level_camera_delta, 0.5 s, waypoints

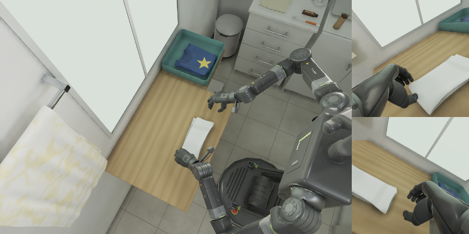R 162 1303 597, -18 97 -14, -90 -10 43, 33, tips 15 23 124, 21 71 125, 4 70 125, -13 71 122, -27 73 109. L 0 1319 341, 5 97 26, 83 10 -55, 33, tips 15 -23 125, 21 -71 125, 4 -71 125, -13 -72 121, -27 -73 109. Base. Camera 1405, -4 92 39, 100 4 0

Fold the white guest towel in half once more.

R473504476498499499490t500505500i500494500m500495500r500494500l500494500 L503504510499494498490t500494500i500504500m500504500r500506500l500506500
